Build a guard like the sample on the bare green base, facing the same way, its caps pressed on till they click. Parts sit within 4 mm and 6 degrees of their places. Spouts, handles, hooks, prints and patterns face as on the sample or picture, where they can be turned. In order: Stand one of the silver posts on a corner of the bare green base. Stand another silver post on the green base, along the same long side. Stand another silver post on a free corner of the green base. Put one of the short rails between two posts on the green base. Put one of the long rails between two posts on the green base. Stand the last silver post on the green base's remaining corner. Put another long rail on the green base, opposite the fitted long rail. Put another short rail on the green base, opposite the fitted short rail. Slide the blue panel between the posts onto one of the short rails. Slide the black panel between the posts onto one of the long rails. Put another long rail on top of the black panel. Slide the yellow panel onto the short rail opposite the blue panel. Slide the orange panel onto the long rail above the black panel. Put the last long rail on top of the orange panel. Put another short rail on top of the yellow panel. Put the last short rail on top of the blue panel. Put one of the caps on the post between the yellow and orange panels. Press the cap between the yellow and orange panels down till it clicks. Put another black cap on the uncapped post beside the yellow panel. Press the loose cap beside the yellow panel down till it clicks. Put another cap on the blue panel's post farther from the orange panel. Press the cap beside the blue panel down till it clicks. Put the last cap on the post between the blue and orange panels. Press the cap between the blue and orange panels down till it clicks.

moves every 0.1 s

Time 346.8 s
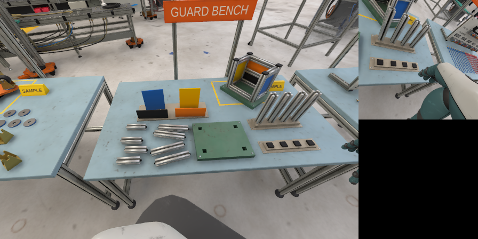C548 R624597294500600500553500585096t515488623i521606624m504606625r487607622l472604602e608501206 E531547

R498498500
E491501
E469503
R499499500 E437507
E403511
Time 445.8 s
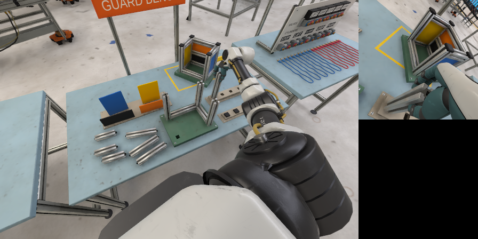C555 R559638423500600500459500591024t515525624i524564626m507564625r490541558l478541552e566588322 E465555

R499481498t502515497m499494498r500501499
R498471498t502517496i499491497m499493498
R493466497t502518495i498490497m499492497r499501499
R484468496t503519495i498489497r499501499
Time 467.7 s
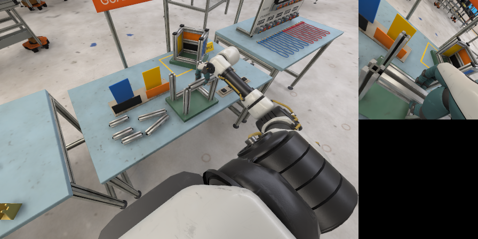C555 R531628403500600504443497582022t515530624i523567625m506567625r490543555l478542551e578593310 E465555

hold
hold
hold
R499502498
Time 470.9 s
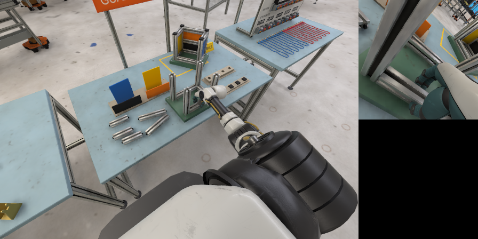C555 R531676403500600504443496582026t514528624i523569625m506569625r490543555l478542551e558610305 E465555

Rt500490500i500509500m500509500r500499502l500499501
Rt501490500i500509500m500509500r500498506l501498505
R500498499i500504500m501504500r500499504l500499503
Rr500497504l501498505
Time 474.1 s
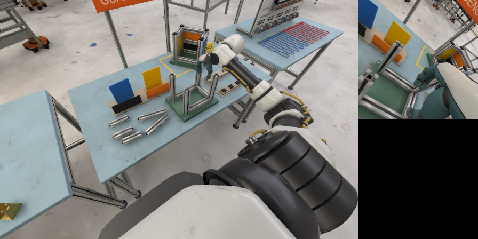C555 R531616403500600504443496582044t515517624i523576625m507576625r490540566l479539559e582586312 E465555

hold
hold
R499499499
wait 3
B502503503
B509513511
B519526522
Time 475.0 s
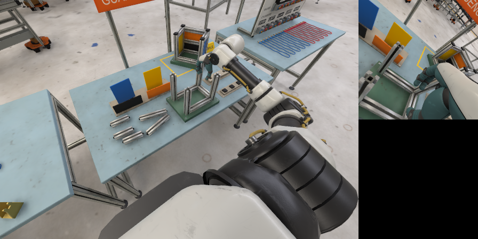C555 R531616403499600504443496582044t515517624i523576625m507576625r490540566l479539559e579586312 E465555

R493498500 B528538532
B532544537
B533547539
B530543536
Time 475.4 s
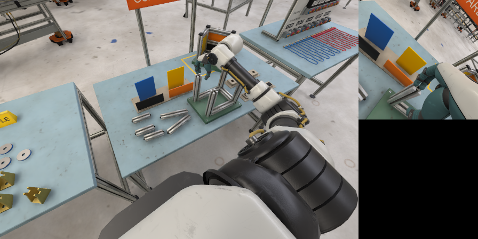C555 R530616403500600504443497582044t515517624i523576625m507576625r490540566l479539559e581587312 E465555

B523533529
B515520518
hold
hold
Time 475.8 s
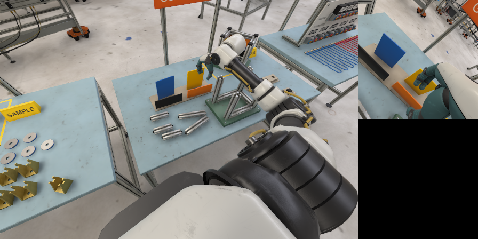C555 R534616403501600504443497582044t515517624i523576625m507576625r490540566l479539559e586585312 E465555

hold
hold
hold
hold
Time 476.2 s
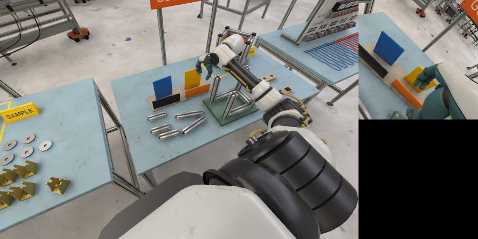C555 R531616403500600504443496582044t515517624i523576625m507576625r490540566l479539559e580586312 E465555

hold
hold
hold
hold
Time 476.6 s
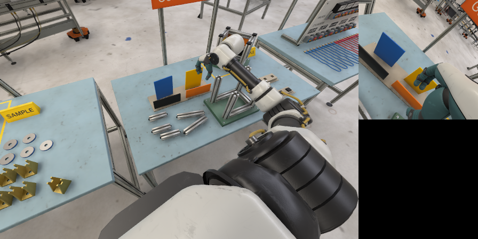C555 R532616403500600504443497582044t515517624i523576625m507576625r490540566l479539559e582586312 E465555

R495501497
R488505496500501500500
R478512493500502500500
R470517491500503500500
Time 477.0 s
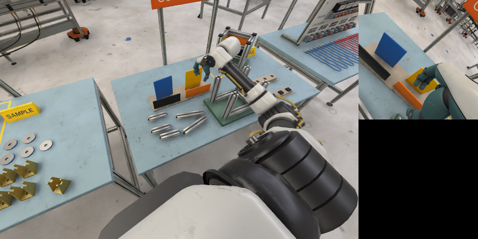C555 R527619402500600504444496583044t515517624i523576625m507576625r490540566l479539559e577592312 E465555

R462524488499503500500
R456529486499504500500
R453531485499505500500
R452531485499505500500
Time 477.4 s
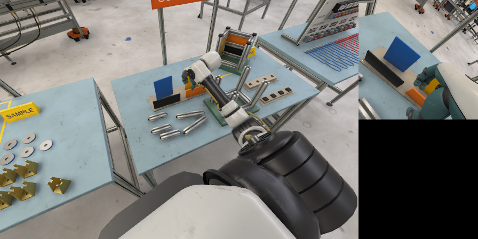C555 R511630397500600503449497586044t515517624i523576625m507576625r490540566l479539559e558608307 E465555

R453530486500504500500
R453532485500504500500
R454530486500504500500
R454530485499505500500
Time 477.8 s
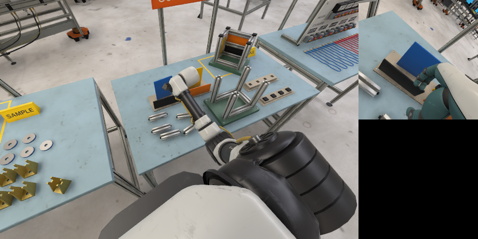C555 R492643392500600502454498589044t515517624i523576625m507576625r490540566l479539559e535618300 E465555

R452531485499505500500
R452531485499504500500
R453532485500504500500
R456531486500504500500
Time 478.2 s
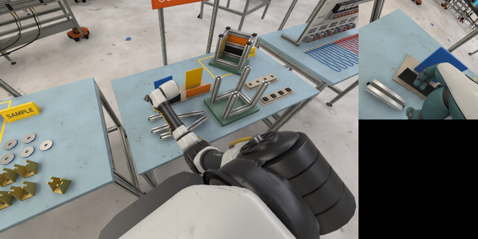C555 R473657387500600500460500592044t515517624i523576625m507576625r490540566l479539559e516619293 E465555

R466532488500504500500
R477531492
R489524496
R496516497
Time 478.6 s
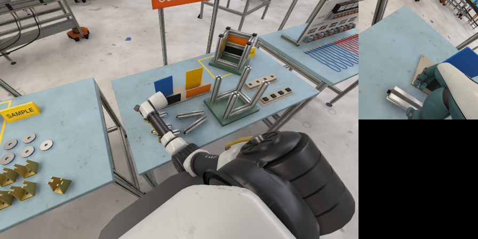C555 R463670384500600500463500593044t515517624i523576625m507576625r490540566l479539559e508618290 E465555

R500507498
hold
hold
hold
hold
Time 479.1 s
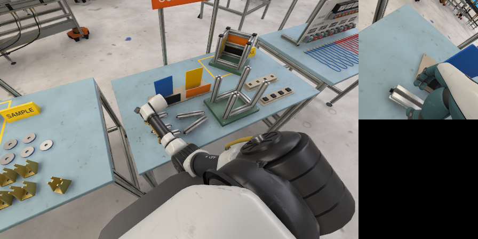C555 R463672383500600500463500593044t515517624i523576625m507576625r490540566l479539559e508618290 E465555

R500503500
R500509500
R500516500
R500519499
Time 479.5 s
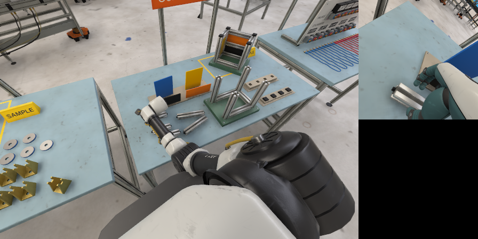C555 R463677384500600500463500593044t515517624i523576625m507576625r490540566l479539559e507618290 E465555

R500517499
R500511499
R500505499
hold
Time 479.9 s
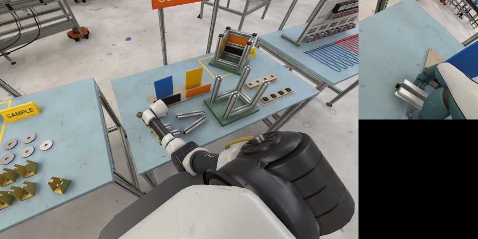C555 R463682384500600500463500593044t515517624i523576625m507576625r490540566l479539559e507617291 E465555

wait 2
Rt500504500i500495500m500496500
hold
Rt500504500i500495500m500496500
Rt500503500i500495500m500496500
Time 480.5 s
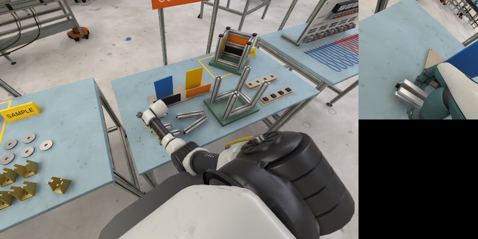C555 R463682384500600500463500593036t515521624i523571625m506572625r490540566l479539559e507617291 E465555

Rt500503500i500495500m500496500
Ri500495500m500496500
Rt500503500i500495500m500496500
Rt499503500i500495500m500496500
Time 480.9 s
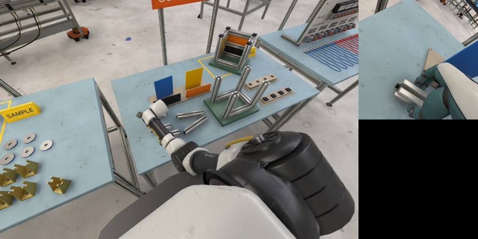C555 R463682384500600500463500593027t516524624i523566625m506567625r490540566l479539559e507617291 E465555

Ri501500500m500496500
Rt500498500m500496500
Rt500500501i500499499m500501500
Rt501508499i499495499m500498499r500500499
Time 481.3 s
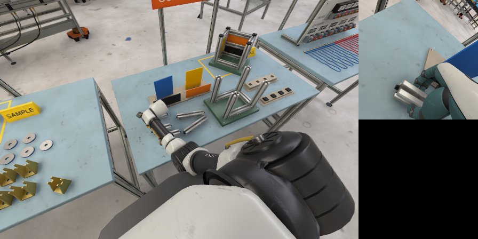C555 R463682384500600500463500593027t515523625i524564625m506565625r490540566l479539559e507617291 E465555

Rt501515497i499492498m499495498r500500497l500500498
Rt501519495i498490498m499492497
Ri498490497r500500497l501500497
Rt502518495i498489497m500491497r500500497
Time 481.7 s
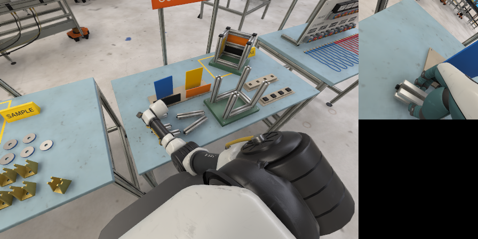C555 R463682384500600500463500593022t515526624i523563625m506564625r490540563l479539557e507617291 E465555

Rr500500497l501501498
Rr500500497l500500498
Rr500500497l500500498
hold
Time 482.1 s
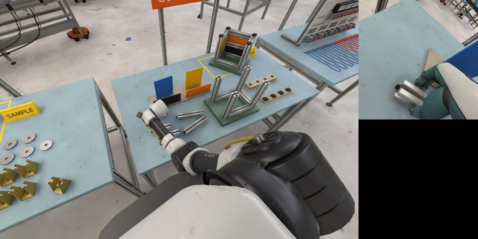C555 R463682384500600500463500593022t515526624i523563625m506563625r491540559l479539554e507617291 E465555

R500496499t501518495r500501498l500501498
R500491499
R499483499
R499474499r499501499l500501499
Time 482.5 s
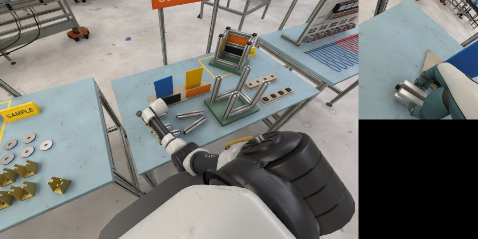C555 R463678384500600500463500593022t515526624i523563625m506563625r491541557l479540552e507618291 E465555

R504471500500502500500
R512473501500506499500
R523476503500510499500r500501499l500501499
R532476505500514499500
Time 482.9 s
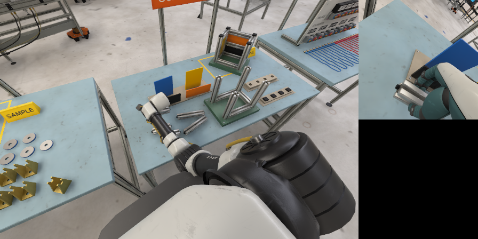C555 R469668385500600500473500596022t515526624i523563625m506563625r490542556l478542551e510619289 E465555

R539475506500517499500
R543473507500519499500
R545472507500520499500
R544473507500519499500
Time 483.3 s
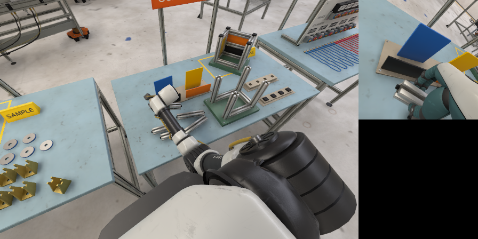C555 R487658388501600500499500600022t514526624i523563625m506563625r490542556l478542551e518621290 E465555

R544473507501519499500
R544472507501519499500
R545472507500520498500
R545472507500520498500
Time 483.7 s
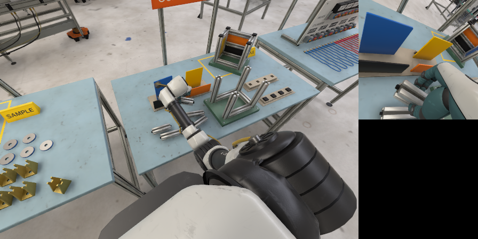C555 R502649391502600500522499597022t514526624i523563625m506563625r490542556l478542551e527620295 E465555

R545472508500520499500
R545473507500520499500
R545472507500520499500
R545472507500520498500
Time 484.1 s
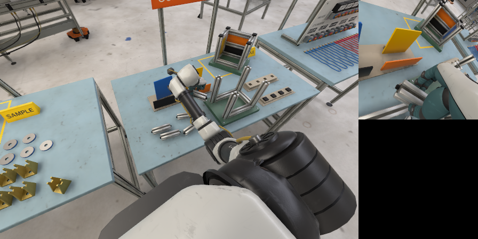C555 R521639394503600500549499587022t514526624i523563625m506563625r490542556l478542551e537617302 E465555

R545471507500519498500
R544472507500519499500
R544473507500519499500
R545472507501520499500
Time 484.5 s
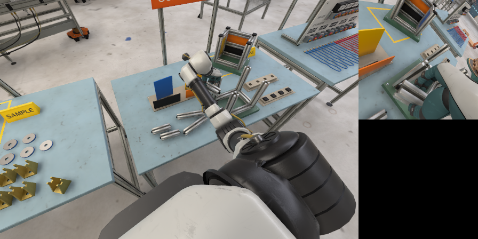C555 R541627397504600499573498569022t514526624i523563625m506563625r490542556l478542551e547610309 E465555

R544473507500520498500
R543473506500519499500
R537476505500516499500
R530480504500513499500
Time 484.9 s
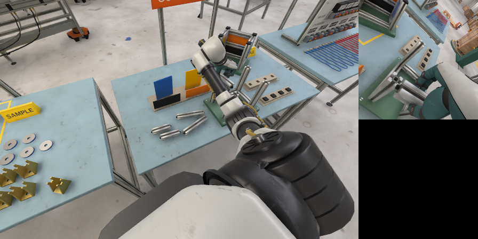C555 R558618400505600498588497548022t514526624i523563625m506563625r490542556l478542551e555601316 E465555

R520489503500509499500
R512499501500505499500
R505507499500502499500
R501510498
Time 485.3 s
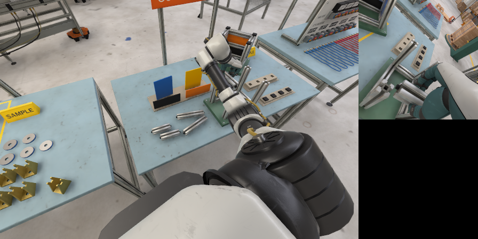C555 R562619401505600497591496542022t514526624i523563625m506563625r490542556l478542551e556599318 E465555

R499508498
hold
hold
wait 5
R500498499501502501500
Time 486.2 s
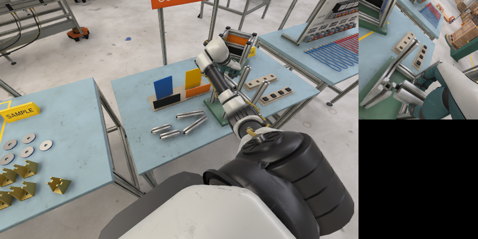C555 R562621401505600497591496542022t514526624i523563625m506563625r490542556l478542551e556600317 E465555

R501500499501503501500
R501503499
R500506498500502500500
R499508498
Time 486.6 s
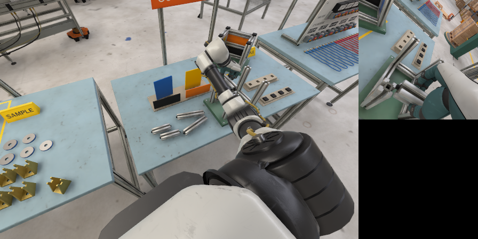C555 R563623401504600498592497539022t514526624i523563625m506563625r490542556l478542551e556600317 E465555

R499509498
R500508499
R500507499
hold
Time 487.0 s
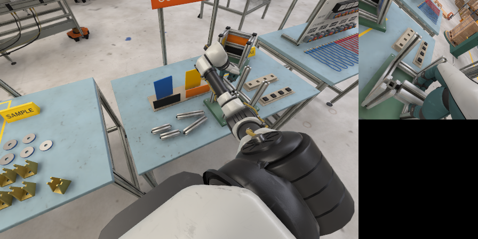C555 R563627401504600498592497538022t514526624i523563625m506563625r490542556l478542551e555601316 E465555

R499500498
hold
hold
R500502498t502517496m499491496r500501500
